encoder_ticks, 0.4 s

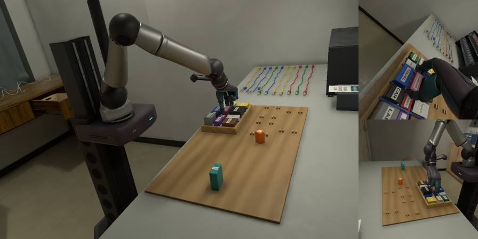R joints 23 43 55 104 -1 33 -72, 456 244 843, 3 -1 -100, -2 100 -1, 53, tips 17 14 125, 21 82 125, 4 81 126, -10 40 66, -21 39 60. Torso joints 578. Base. Camera 861 -785 1300, -49 77 -40, 87 47 -17
2307,2539,2675,3235,2042,2422,1225,53,17,14,125,21,82,125,4,81,126,-10,40,66,-21,39,60,578,0,0,2048

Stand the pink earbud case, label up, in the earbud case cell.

2314,2528,2684,3232,2047,2434,1227,62,17,9,125,21,88,125,4,86,126,-10,40,66,-21,39,60,578,0,0,2048
